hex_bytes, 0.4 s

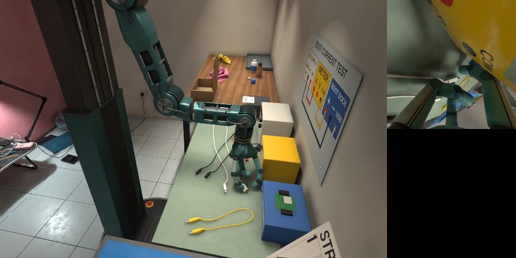R 178 615 597, 9 81 -58, 12 -59 -80, 37, tips 0 29 107, 22 13 152, -22 13 152. Base. Camera 629, -1 54 84, 100 2 0

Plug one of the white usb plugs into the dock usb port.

741878737800800800C05800800800800800800800800800800800800
